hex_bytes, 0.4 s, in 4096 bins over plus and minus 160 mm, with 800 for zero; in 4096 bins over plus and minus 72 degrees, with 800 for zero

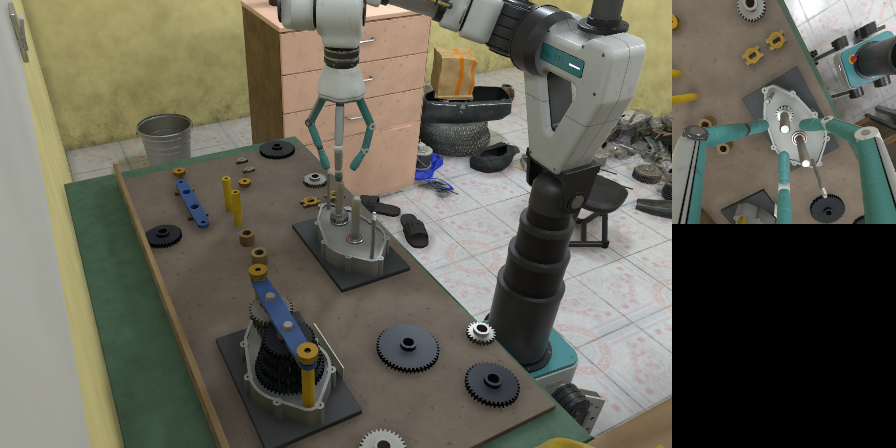R 15 538 951, 0 100 0, 84 0 -54, 45, tips 0 -29 199, 25 15 199, -25 14 200. Base. Camera 1563, 1 57 82, 100 -1 0

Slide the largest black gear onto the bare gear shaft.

628A707CD8008008008C08007068008E487A7F7726885800800800800
